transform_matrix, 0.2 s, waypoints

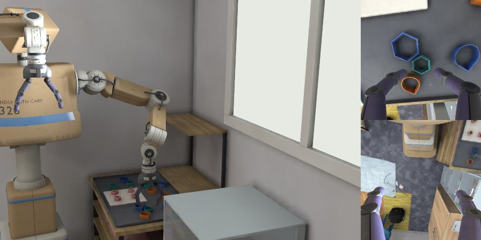R 284 25 513, 0 0 -100, 0 100 0, 126, tips 0 -74 146, 0 74 147. L 215 459 45, 0 0 -100, 16 99 0, 49, tips 0 33 146, 0 -33 147. Base. Camera 1780 -155 781, -88 43 -21, 43 90 1
right matrix: -1.000 0.000 -0.002 0.284 0.000 1.000 -0.002 0.025 0.002 -0.002 -1.000 0.513; gripper: 0.126; thumb: 0.000 -0.074 0.146; index: 0.000 0.074 0.147
left matrix: -0.988 0.156 -0.003 0.215 0.156 0.988 -0.002 0.459 0.003 -0.003 -1.000 0.045; gripper: 0.049; thumb: 0.000 0.033 0.146; index: 0.000 -0.033 0.147
base: 0.000 0.000 0.000

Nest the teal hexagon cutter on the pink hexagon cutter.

right matrix: -1.000 0.000 -0.001 0.283 0.000 1.000 -0.001 0.025 0.001 -0.001 -1.000 0.513
left matrix: -0.988 0.155 -0.001 0.214 0.155 0.988 0.001 0.459 0.001 0.001 -1.000 0.045; gripper: 0.047; thumb: 0.000 0.030 0.146; index: 0.000 -0.030 0.147
base: 0.000 0.000 -0.001
